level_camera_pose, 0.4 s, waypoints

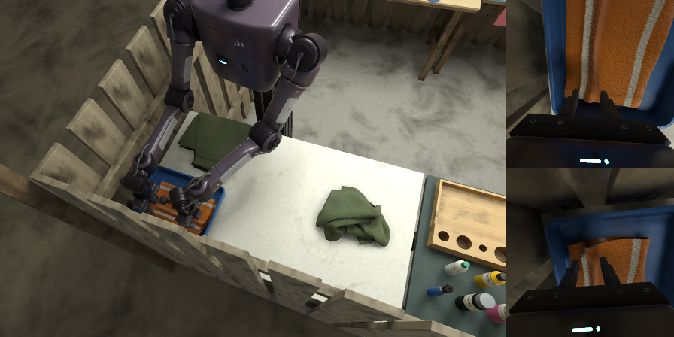R -516 1154 437, -7 100 -4, 36 7 93, 40. L -338 1155 369, -2 100 -6, 36 6 93, 40. Base. Camera 1211, -8 89 45, 100 9 0
R371788359493600496536507593040 L416789342498600494536506593040 B500500500

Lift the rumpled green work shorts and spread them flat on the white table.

R373781362490599489536514592048 L417781345495599488535513593049
